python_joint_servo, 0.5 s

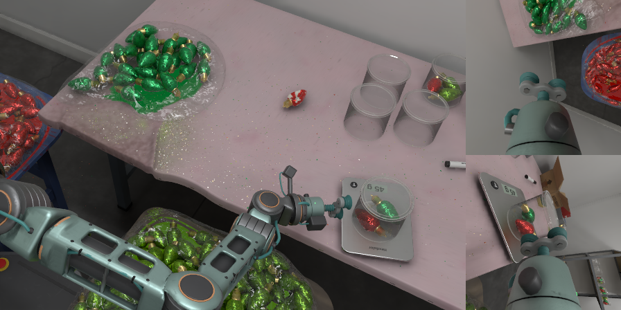R joints 122 94 33 97 -14 54 12, 502 -753 113, 62 -76 -18, 3 -21 98, 40. L joints 169 16 27 118 26 -15 65, 545 177 348, 64 -9 -76, -67 41 -62, 40. Torso joints 520. Camera -234 -801 1134, 57 26 -78, 46 -88 5
right.servo_j([2.133, 1.648, 0.572, 1.701, -0.245, 0.944, 0.204])
right.gripper.move(0.040)
left.servo_j([2.956, 0.281, 0.469, 2.062, 0.453, -0.256, 1.133])
left.gripper.move(0.040)
torso.move(0.520)

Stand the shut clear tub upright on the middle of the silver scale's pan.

right.servo_j([2.482, 1.674, 0.871, 1.711, 0.971, 0.820, 0.851])
left.servo_j([2.956, 0.281, 0.469, 2.062, 0.452, -0.255, 1.133])
